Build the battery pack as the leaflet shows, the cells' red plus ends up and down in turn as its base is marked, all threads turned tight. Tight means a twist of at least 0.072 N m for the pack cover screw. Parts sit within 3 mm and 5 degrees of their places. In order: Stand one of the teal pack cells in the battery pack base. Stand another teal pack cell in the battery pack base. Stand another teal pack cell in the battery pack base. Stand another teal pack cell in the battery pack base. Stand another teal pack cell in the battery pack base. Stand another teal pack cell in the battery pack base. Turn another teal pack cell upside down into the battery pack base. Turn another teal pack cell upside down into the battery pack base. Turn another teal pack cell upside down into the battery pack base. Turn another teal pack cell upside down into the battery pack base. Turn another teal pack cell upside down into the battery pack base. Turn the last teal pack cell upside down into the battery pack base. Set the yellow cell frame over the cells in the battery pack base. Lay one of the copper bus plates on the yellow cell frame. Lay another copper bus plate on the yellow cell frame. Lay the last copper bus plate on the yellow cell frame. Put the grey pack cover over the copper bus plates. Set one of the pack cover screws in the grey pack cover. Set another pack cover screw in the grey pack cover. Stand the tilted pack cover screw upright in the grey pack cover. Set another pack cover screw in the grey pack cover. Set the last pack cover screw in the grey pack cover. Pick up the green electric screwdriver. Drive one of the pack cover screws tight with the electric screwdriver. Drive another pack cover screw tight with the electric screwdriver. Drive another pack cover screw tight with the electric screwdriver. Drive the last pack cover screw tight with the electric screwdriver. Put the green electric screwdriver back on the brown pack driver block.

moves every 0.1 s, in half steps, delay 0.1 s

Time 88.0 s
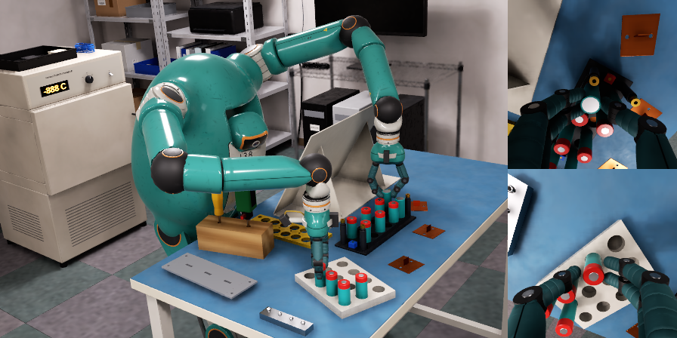C521 R524683573500600500511500599029t500477646i512522647m488522647e450617566 L579680660498600501596502471016t500517645i512483646m488484646e569579720

hold
hold
Rt500505500i500495500m500496500 L498506499
Ri500494500m500495500 L498512499t500489496i500510497m500509497
Rt500505500i500494500m500495500 L500510500t500496499i500503499m500503499
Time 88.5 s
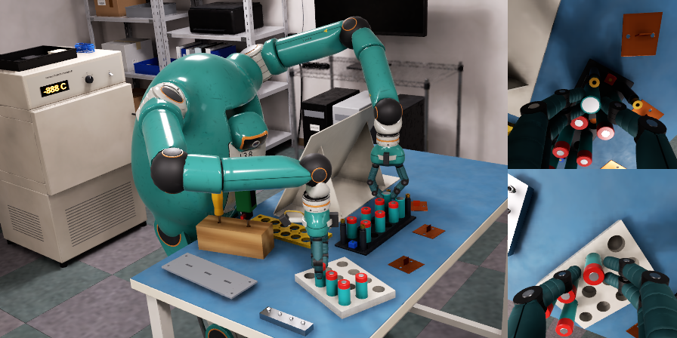C521 R524683573500600500511500599027t500478646i512522647m488522647e450617566 L578681660498600500596502471016t500517645i512483646m488484646e569580720

Rt500505500i500494500m500495500 Lt500501500i500499500m500499500
Rt500501500i500494500m500500499 Lt500502500i500498500m500498500
Rt500504498i500497498m500496498 Lt500503500i500497500m500497500
Rt500511496i500493497m500491497 Lm500497500
Rt500514494i500492496m500490497 Lt500502500i500498500
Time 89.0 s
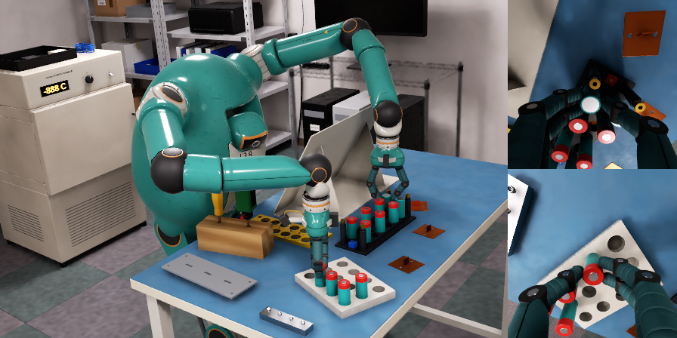C521 R524683573500600500511500599018t500481646i512516647m488518646e450617566 L578683660498600500596502471022t500520645i512480647m488481646e569580719

Rt500513495 Lm500498500
Ri500491497m500490497 L500496500m500499500
Rm500489497 L500478500
Rt500513495i500490497 L499456498498500501500t500503500i500498500m500497500
L493434490490502505500i500497500
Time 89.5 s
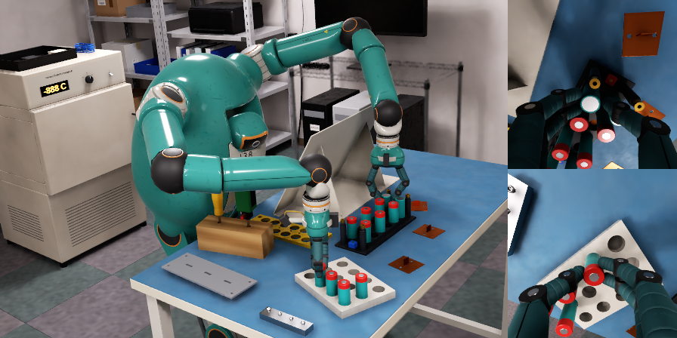C521 R524683573500600500511500599016t500483645i512515647m488518647e450617566 L578680660498600500596502471025t500521645i512478647m488479646e569578721

R500496500i500490496m500489496 L487422482482502511500t500503500m500497500
R500480500t500514494m500488496 L484432475476502518500
R502456501 L482446470473504521500
R502430501501500498500t500515494i500490496 L480456469470504523500t500501500m500499500
R501408502504500495500i500489495m500487495 L479454467470502523500
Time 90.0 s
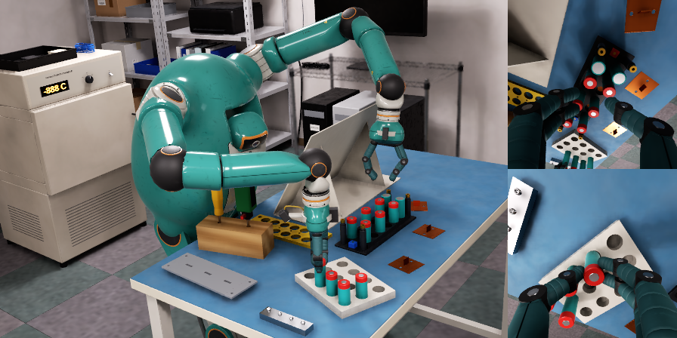C521 R524677573500600500511500599016t500483645i512515647m488518647e450613566 L574662653484597481594509467032t500525645i512476647m488476646e571575733

R504404509512500489500t500517493i500488495m500486495 L479456467470502523500
R504416514519500485500 L482458470471504521500
R504450509514500489500 L489476482482502513500
L496492493
hold
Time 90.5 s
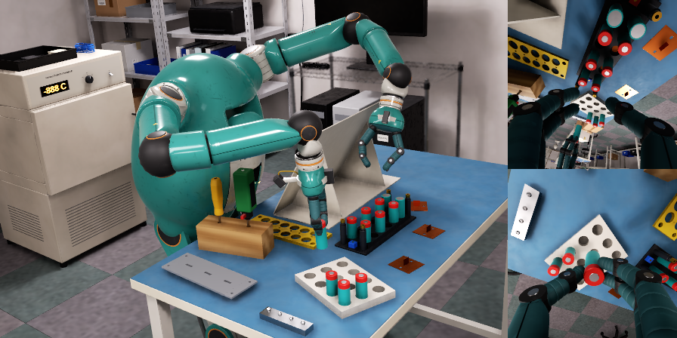C521 R525657575509599509511490599016t500483645i512515646m488517647e445607565 L569652646468587461591517463033t500525645i512476647m488475647e573580738

hold
L491480487487502509500
L483462474474502517500
L480458469470502523500
L479458467470504523500
